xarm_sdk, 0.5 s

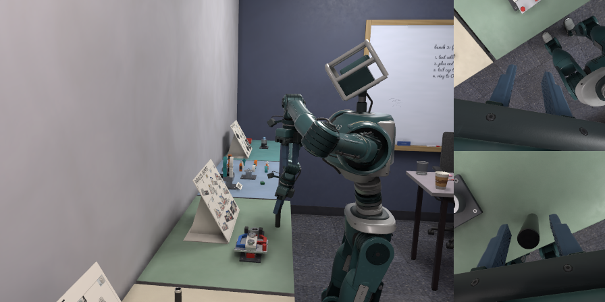R 335 -171 85, 26 -6 -96, -25 -97 0, 54. L 294 202 388, 0 0 -100, -70 -71 0, 36. Base. Camera 314 1651 703, 14 -97 -19, -99 -14 1
right.set_servo_cartesian([334.9, -170.7, 84.7, -179.8, -15.3, -14.4])
right.set_gripper_position(418)
left.set_servo_cartesian([293.6, 202.4, 387.9, -179.9, -0.1, -44.6])
left.set_gripper_position(280)
base.move(0.0, 0.0, 0.0)

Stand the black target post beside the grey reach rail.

right.set_servo_cartesian([334.6, -170.5, 84.8, -179.8, -15.3, -14.4])
right.set_gripper_position(89)
left.set_servo_cartesian([293.5, 202.5, 387.8, -179.9, -0.1, -44.6])
